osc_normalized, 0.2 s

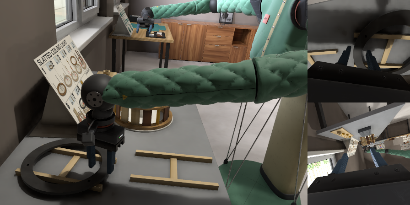R 702 -523 973, 15 89 -42, -99 17 1, 66. L 852 628 809, 0 -1 -100, 90 -43 0, 45. Camera 791 1214 1259, -10 -91 -41, -99 8 8

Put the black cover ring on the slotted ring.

[0.000, 0.000, 0.000, 0.000, 0.000, 0.000, -0.21, -0.005, -0.002, -0.097, 0.000, 0.000, 0.000, 0.18]
